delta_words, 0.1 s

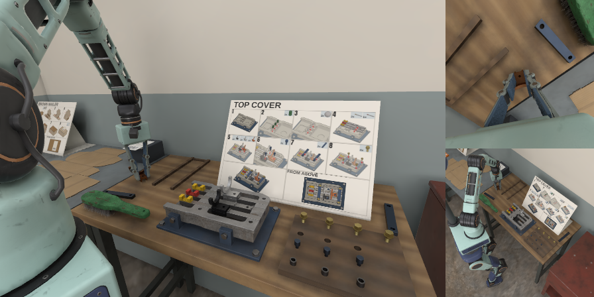R -316 342 738, 0 100 -1, -79 -1 -61, 24. Base. Camera 360, -2 34 94, 100 6 0

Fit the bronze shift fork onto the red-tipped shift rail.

R up 8 tipaway 0 close 12 B500500500
